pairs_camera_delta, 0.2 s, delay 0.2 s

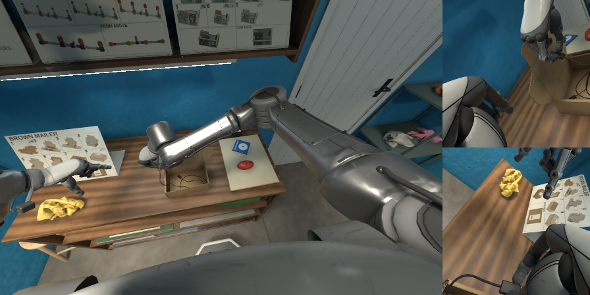R -271 83 645, 11 49 86, -99 5 10, 2, tips 18 38 122, 19 64 124, 7 49 68, -11 46 61. L -486 125 570, 7 51 86, -50 76 -41, 73, tips 9 10 133, 16 -112 134, 6 -47 80, -11 -43 71. Base. Head -10 52. Camera 1621, 0 -61 -79

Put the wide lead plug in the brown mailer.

R: position x=+14 y=-5 z=+35 rotation rx=-4.6 ry=+9.2 rz=+24.4 grip=-2 thumb thumb_x=+3 thumb_y=+11 thumb_z=-5 index index_x=+2 index_y=-11 index_z=-5 middle middle_x=+0 middle_y=+0 middle_z=-1 ring ring_x=+0 ring_y=+1 ring_z=-1 | L: position x=+0 y=+0 z=+0 grip=-1 thumb thumb_x=+1 thumb_y=+0 thumb_z=+0 index index_x=+0 index_y=+0 index_z=+0 middle middle_x=+0 middle_y=+0 middle_z=+0 ring ring_x=+0 ring_y=+0 ring_z=+0
